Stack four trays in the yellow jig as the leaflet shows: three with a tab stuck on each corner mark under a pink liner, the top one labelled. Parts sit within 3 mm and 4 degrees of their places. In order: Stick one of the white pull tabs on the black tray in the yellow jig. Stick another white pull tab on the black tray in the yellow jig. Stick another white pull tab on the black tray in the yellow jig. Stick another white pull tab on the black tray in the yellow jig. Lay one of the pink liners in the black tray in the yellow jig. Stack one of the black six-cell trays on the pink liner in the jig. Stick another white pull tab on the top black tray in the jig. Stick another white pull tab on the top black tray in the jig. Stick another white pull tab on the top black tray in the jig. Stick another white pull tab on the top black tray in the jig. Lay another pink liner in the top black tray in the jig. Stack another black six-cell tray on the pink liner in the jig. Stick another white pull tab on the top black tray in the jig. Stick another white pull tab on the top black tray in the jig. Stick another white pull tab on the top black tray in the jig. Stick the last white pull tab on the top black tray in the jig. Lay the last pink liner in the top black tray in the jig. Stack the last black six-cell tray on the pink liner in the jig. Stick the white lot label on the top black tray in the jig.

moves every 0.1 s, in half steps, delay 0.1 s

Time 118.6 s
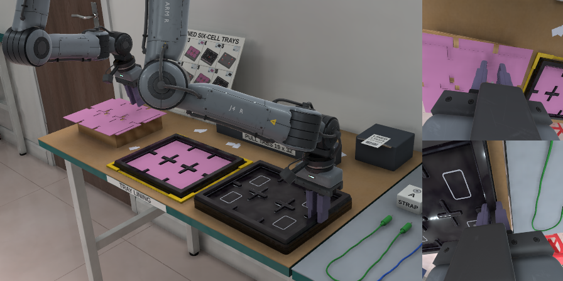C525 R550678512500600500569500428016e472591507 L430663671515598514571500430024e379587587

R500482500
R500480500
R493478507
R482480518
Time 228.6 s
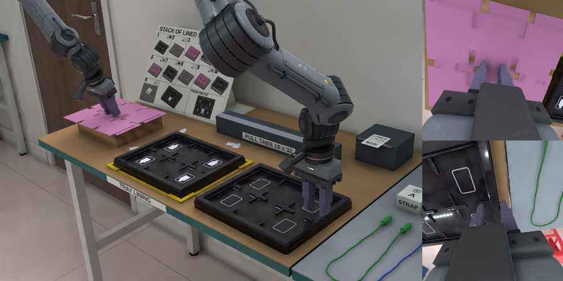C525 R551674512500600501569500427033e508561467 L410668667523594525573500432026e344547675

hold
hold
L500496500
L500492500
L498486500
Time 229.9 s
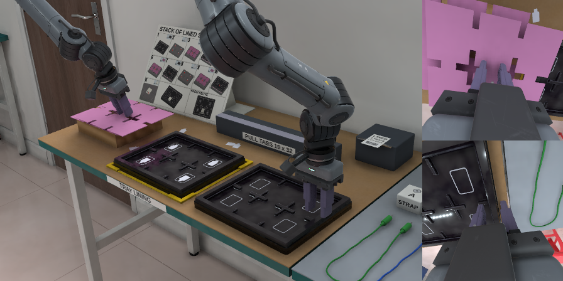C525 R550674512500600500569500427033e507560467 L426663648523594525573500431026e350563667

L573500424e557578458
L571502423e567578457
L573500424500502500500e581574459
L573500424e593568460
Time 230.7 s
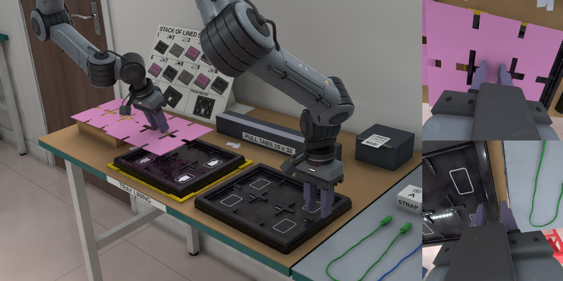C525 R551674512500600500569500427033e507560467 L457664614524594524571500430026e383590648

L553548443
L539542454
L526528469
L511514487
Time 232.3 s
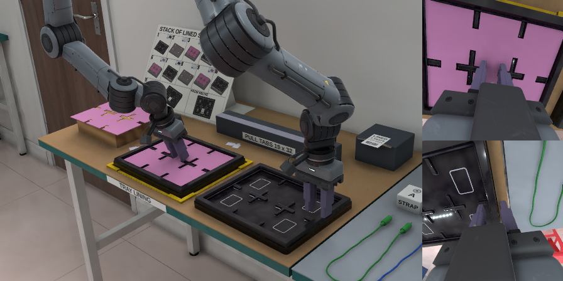C525 R551674512500600500569500427033e507560467 L468679602524594524571500429026e388595632

hold
hold
hold
hold
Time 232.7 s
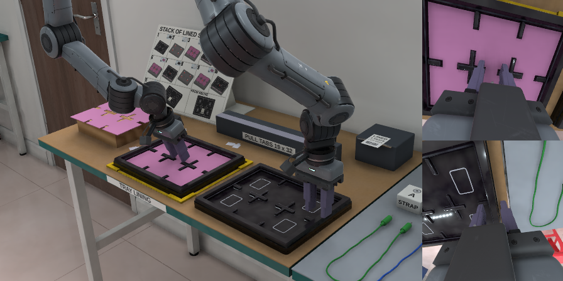C525 R550674512500600500569500427033e507560467 L467679602524594524571500429033e388595632

hold
R500514502 L497486506e500498516
R498528502498498500500 L492474515500500502491e495494530
R498530504 L480470538
R500522502500500500500 L469472557498500502500
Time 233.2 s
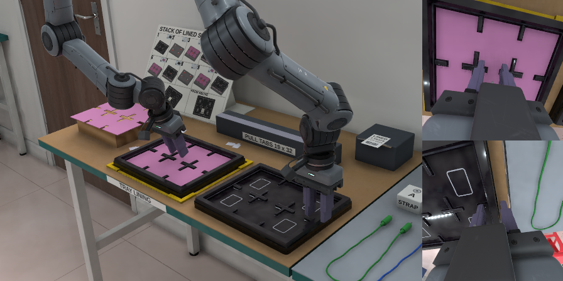C525 R550679512500600499569499428033e508563469 L465675606524594524571500429033e386594638

R500512500 L460474570496500504500
R500506500500500500468 L453476577496500504500
L452478583498500504500
L454478583498500504500
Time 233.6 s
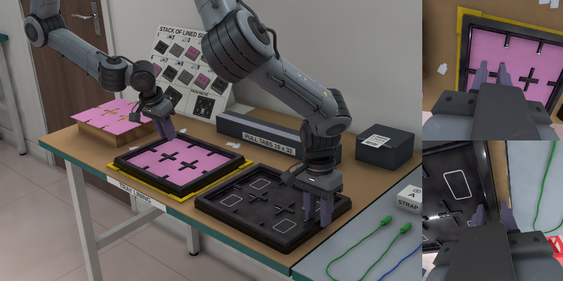C525 R550681512500600500569500428029e508564470 L456669623521596521571500429024e370587646

L455476581496500504500
L455478579e424460498
L455482579498500502500e435464491
L457486580498500504500e446470478
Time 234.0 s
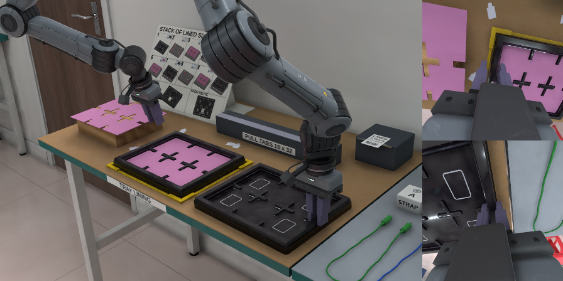C525 R550681512500600500569500428016e508564470 L446664641519596519571500429024e353579645

L455492581496500504500e459478471
L454496585496500504500
L450498587496500504500
L453496581498500504500
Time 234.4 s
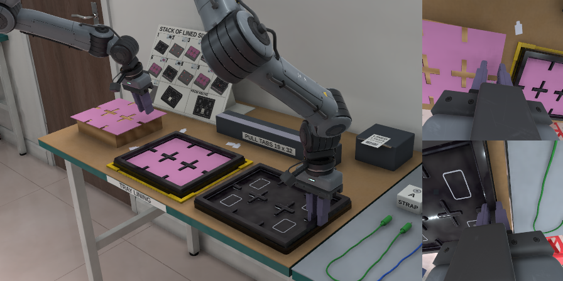C525 R550680512500600500569500428016e508564470 L436663660516597516571499429024e346575640

L462496566498500504500
L474498549
L487500525
L495500508
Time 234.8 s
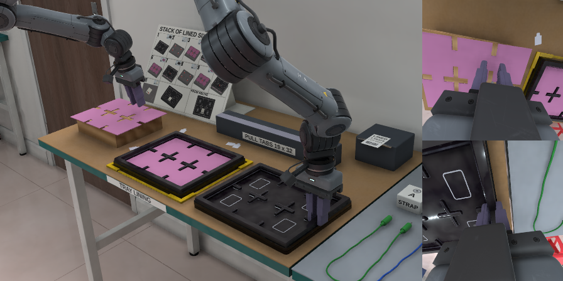C525 R550681512500600500569500428016e508564470 L430663671515598515571500429024e345574641

hold
hold
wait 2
R500494500
R500488500
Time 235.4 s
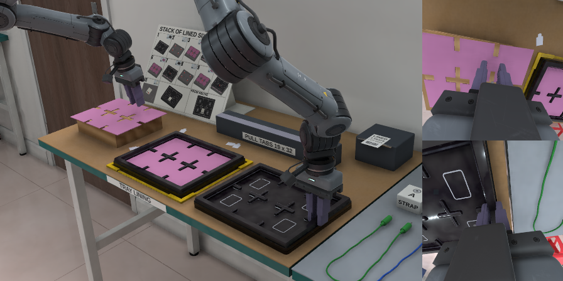C525 R550680512500600500569500428016e508564470 L430662671515598515571500429024e345574641

R500482500
R498478502
R493474507
R484472516
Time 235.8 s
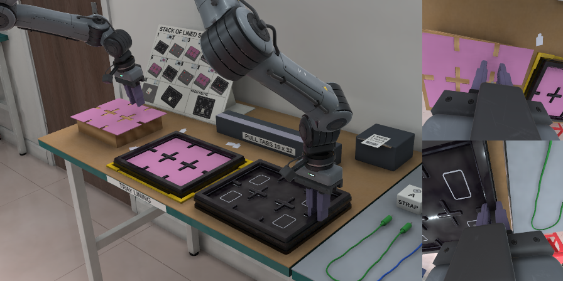C525 R550676513500600499569499428016e507561468 L430662671515598515571500429024e345574641

R471476529
R457484543
R443492558
R434498567
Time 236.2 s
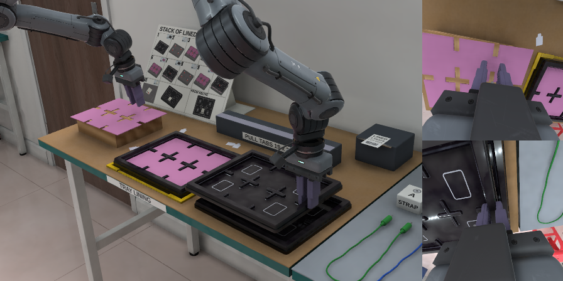C525 R543672520500600499569499428016e504563468 L430663671515598515571500429024e345574641

R432500571
R432500571502498502500
R432500571
R432500571
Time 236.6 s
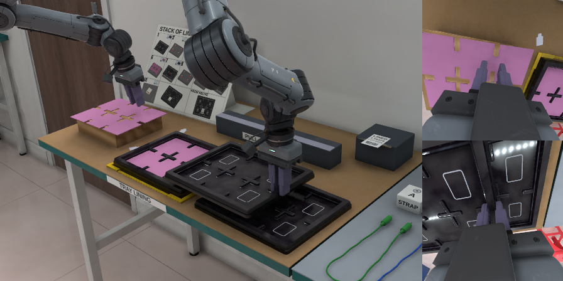C525 R528671536500600500570500428016e498569472 L430662671515598515571500429024e345574641

R430500571
R430500571
R432498571502498500500
R432500571
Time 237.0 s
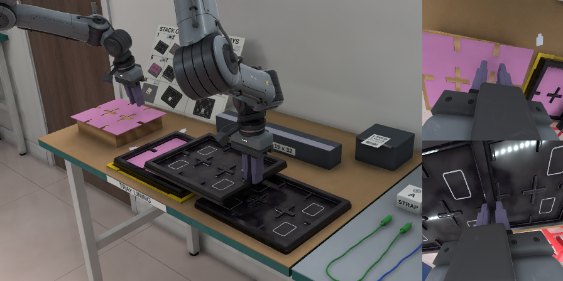C525 R513671552500600500570500428016e493576479 L430662671515598515571500429024e345574641

R432500571
R432500569
R437504563
R443508556
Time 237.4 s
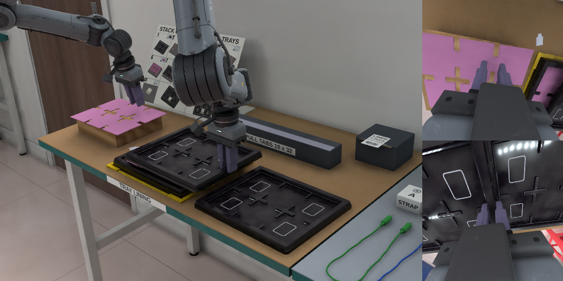C525 R498672568500600500570500429016e493582487 L430662671515598515571500429024e345574641

R459510542
R475510527
R489506511
R496502502500498500500
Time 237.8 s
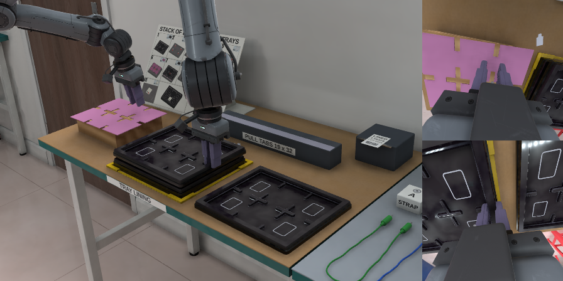C525 R490674576500600500570500429016e495585493 L430662671515598515571500429024e345574641

R500500500e510500503
hold
hold
R498508498
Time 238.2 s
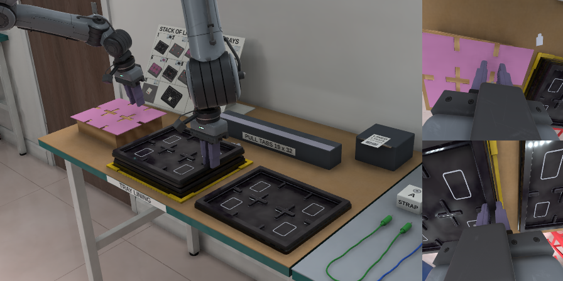C525 R490674576500600500571500429016e496586493 L430662671515598515571500429024e345574641

R500514498
R502516500
R500514500
R500512500
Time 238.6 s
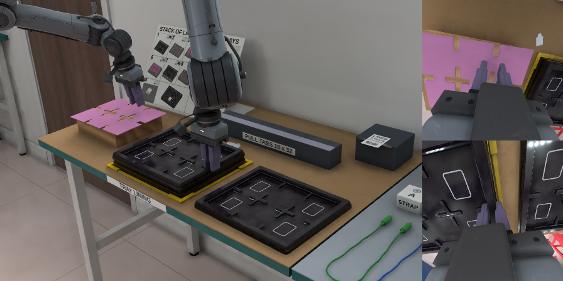C525 R490677576500600500571500429016e498586494 L430663671515598515571500429024e345574641

R500508500500500502513
hold
hold
hold
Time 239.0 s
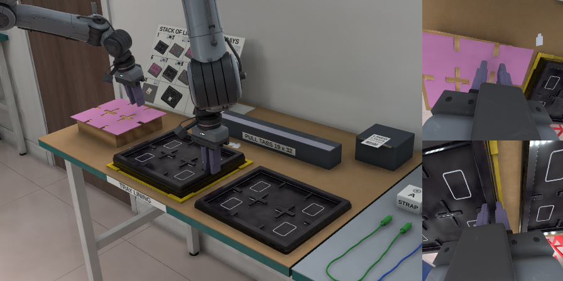C525 R490678576500600500571500429016e497586495 L430662671515598515571500429024e345574641

hold
hold
hold
hold
R500490504500498500500
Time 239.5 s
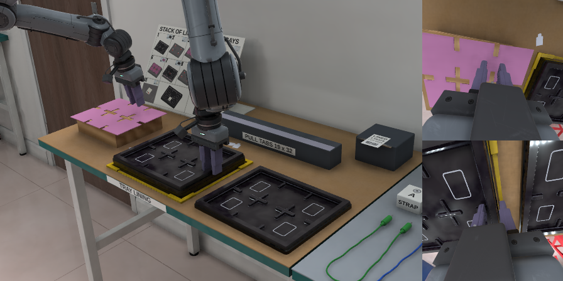C525 R490678576499600500571500429029e497586494 L430662671515598515571500429024e345574641

R501478508500492498500
R504476519502482498500
R507480529502474498500
R506484535502468498500
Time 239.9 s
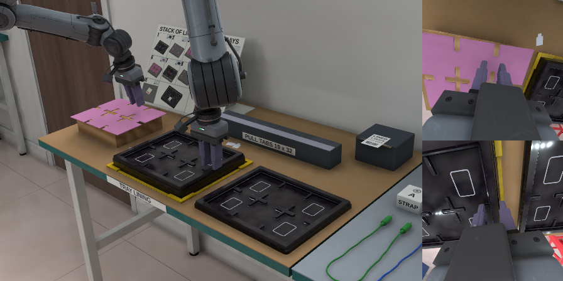C525 R491674578500600501577500436029e498587496 L430663671515598515571500429024e345574641

R506490537502466500500
R506496537502466500500
R508500539502464498500
R508500537502464498500
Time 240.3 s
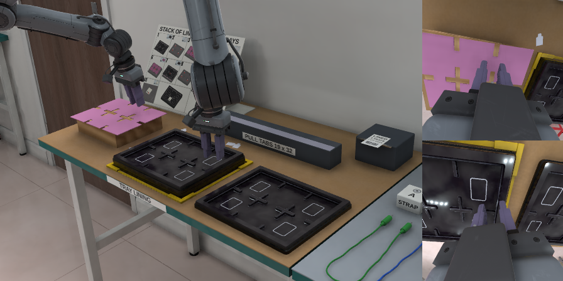C525 R492672587501600502591500459029e500590503 L430662671515598515571500429024e345574641

R508498537502464500500
R506500537502464500500
R506500539502464498500
R508500539502464500500
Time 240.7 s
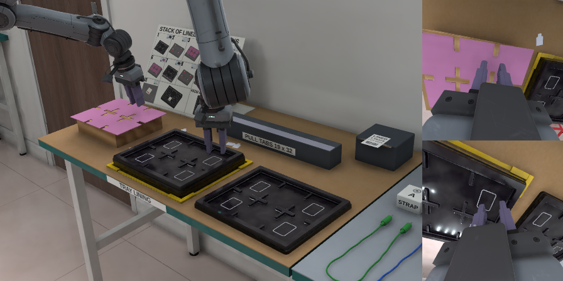C525 R494672595501600504599500485029e503592511 L430662671515598515571500429024e345574641

R508500537504466500500
R508500537504466500500
R508500537502464500500e521504543
R506498539502464500500e521502545
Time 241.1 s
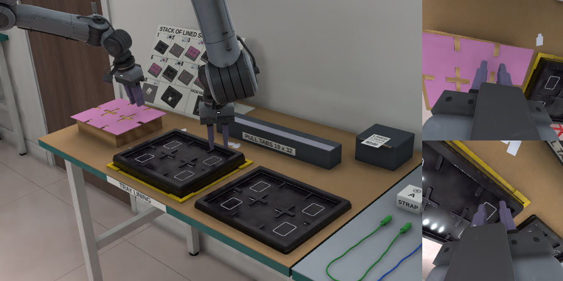C525 R496672603499600507599500513029e507593520 L430663671515598515571500429024e345574641

R506498539502464500500
R506500537502464502500
R506500537504464502500
R508500537502464502500
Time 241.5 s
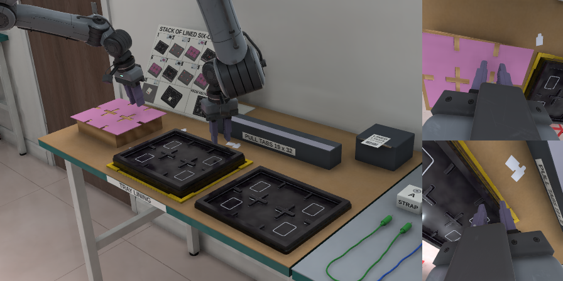C525 R497672612496600508592500540029e512593529 L430663671515598515571500429024e345574641

R508498537502464502500
R508498539504466502500
R508502537502466500500
R506506535502466500500
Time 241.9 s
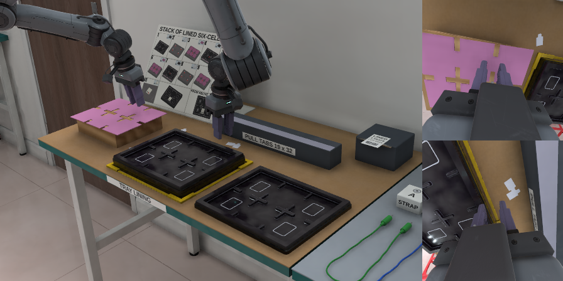C525 R499672620493599508578500563029e516591539 L430662671515598515571500429024e345574641

R504512535502466502500
R508522535502466502500
R508528537502468502500
R505524529502474502500
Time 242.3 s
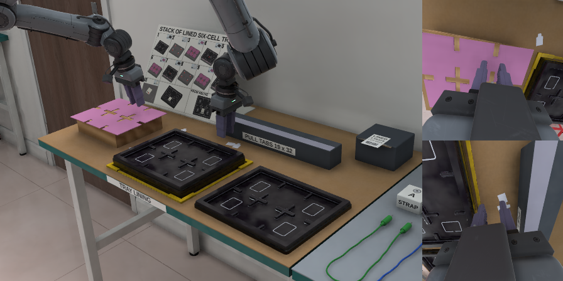C525 R501676628490599507558500581029e519588550 L430663671515598515571500429024e345574641

R502518520502480502500
R503510508
R502502504500498500500
hold
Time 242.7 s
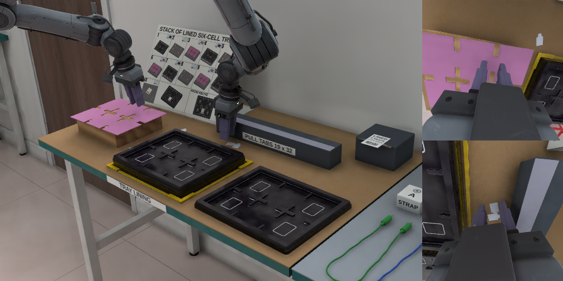C525 R502679632488599507548500588029e520587554 L430662671515598515571500429024e345574641

hold
R500518500500500500497
R502534498500498500500
R500528500
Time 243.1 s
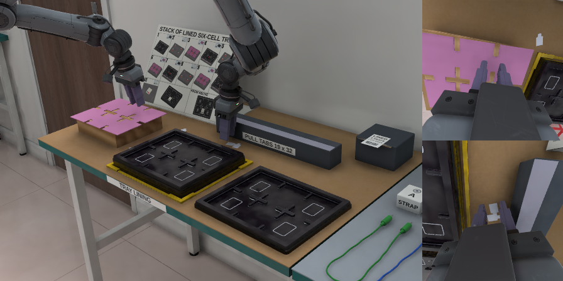C525 R502682632488599506548500588029e519587556 L430663671515598515571500429024e345574641

R500514500
hold
hold
hold
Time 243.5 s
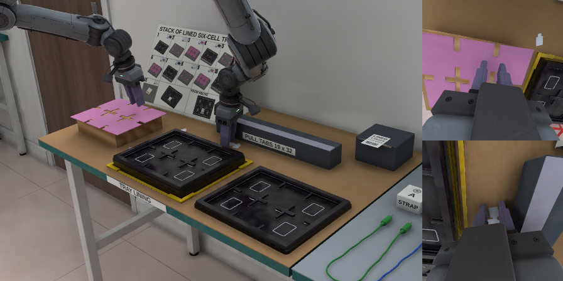C525 R502685632488599507547500588026e519587556 L430662671515598515571500429024e345574641

R500502500500500500497
hold
R500502500500500500497
hold
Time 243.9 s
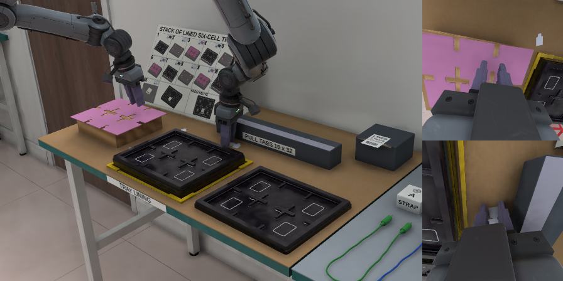C525 R502685632488599506547500588020e519587556 L430663671515598515571500429024e345574641

R500502500500500500497
hold
R500502500
hold
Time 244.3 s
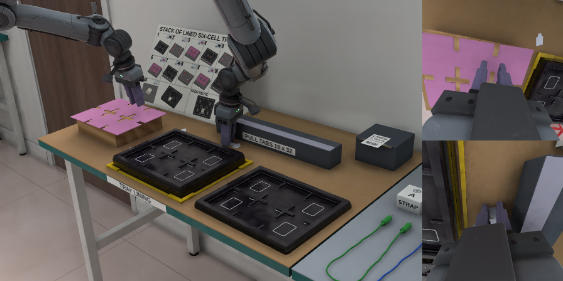C525 R502685632488599506547500588017e519587556 L430663671515598515571500429024e345574641

hold
R500496500
R500492500500500500507
R500492500
R500492500
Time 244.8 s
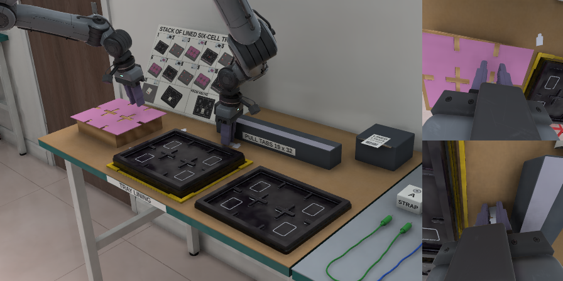C525 R502684632488599506547500588017e519587556 L430662671515598515571500429024e345574641

hold
hold
hold
hold
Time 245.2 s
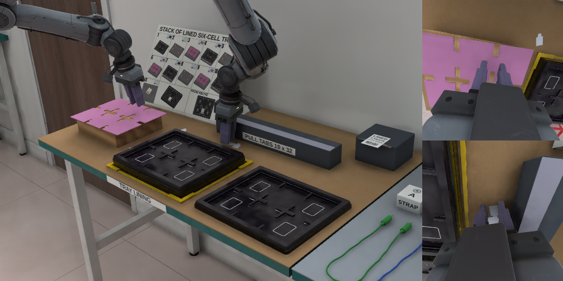C525 R502683632488599506547500588024e519587555 L430662671515598515571500429024e345574641

hold
R500504500
R500508500500502500500
R500508500
R500508500
hold
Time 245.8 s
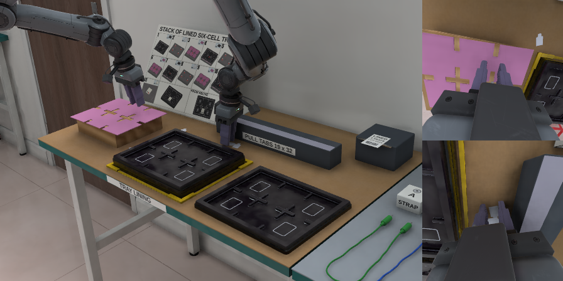C525 R502684632488599507548500588024e519587556 L430662671515598515571500429024e345574641

R500502500
R500502500500500500497
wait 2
R500502500500500500496
hold
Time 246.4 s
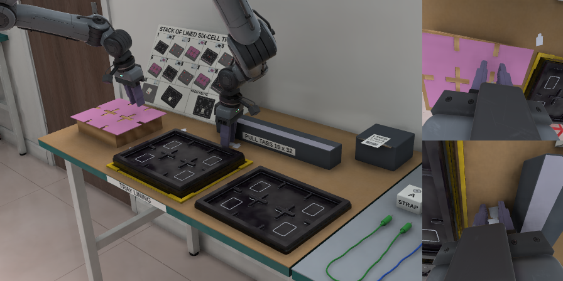C525 R502685632488599507548500588023e519587556 L430663671515598515571500429024e345574641

hold
R500502498500498500497
hold
hold
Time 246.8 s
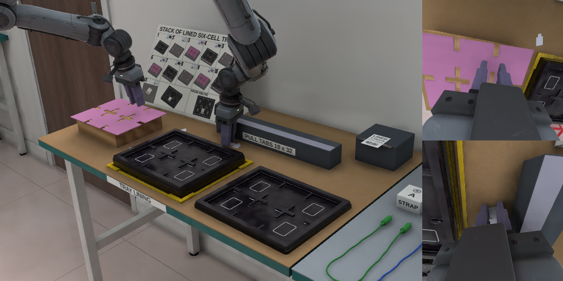C525 R502685632488599507548500588019e519587556 L430662671515598515571500429024e345574641

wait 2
R498502500500500500496
R498502500500500500509
R500502498
hold
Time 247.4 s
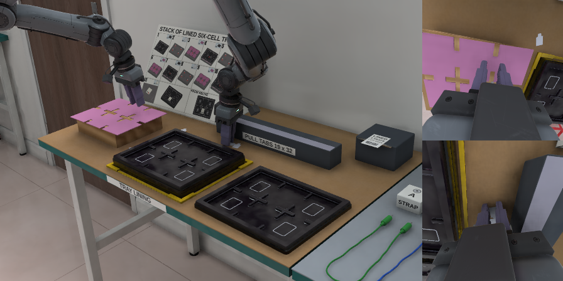C525 R502685632488599506548500588016e519587556 L430663671515598515571500429024e345574641

hold
R502502500500500500497
hold
R500500500
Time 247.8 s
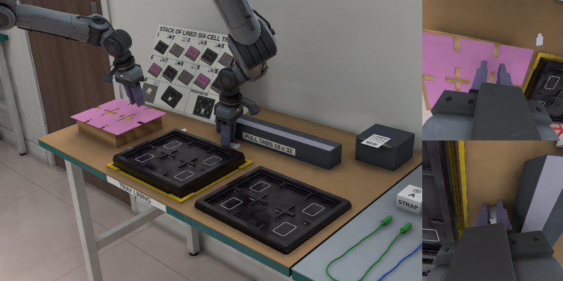C525 R502685632488599506547500588018e519587556 L430662671515598515571500429024e345574641

R500500500500500500496
hold
hold
hold
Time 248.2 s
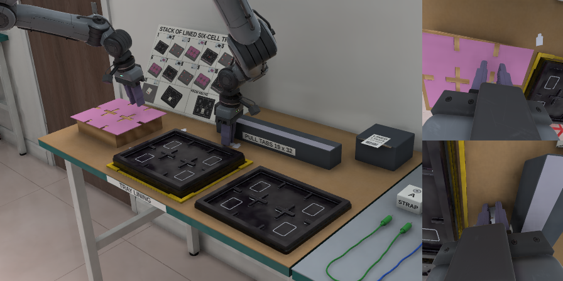C525 R502685632488599506548500588014e519587556 L430662671515598515571500429024e345574641

hold
hold
R500496502500500500503
R502492502500500500513
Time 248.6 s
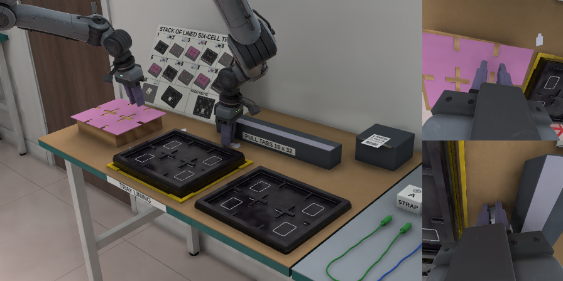C525 R502684632488599506548500588014e519587556 L430662671515598515571500429024e345574641

R502492502
R502494500
R500496500
hold
